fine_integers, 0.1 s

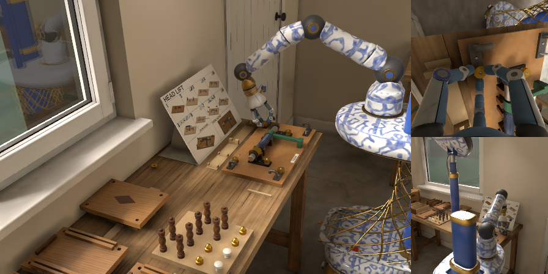R 523 124 46, -32 -17 -93, -77 62 16, 22, tips 0 -19 145, 16 9 145, -16 9 146. Base. Camera -78 1719 893, 43 -77 -47, -88 -47 -5
52260,12442,4640,12366,-24817,88,2173,0,-1920,14540,1604,920,14498,-1638,946,14552,0,0,0

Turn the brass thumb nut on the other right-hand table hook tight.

52229,12462,4615,12422,-24924,71,2714,0,-2164,14590,1899,1117,14550,-1934,1094,14602,0,-3,0
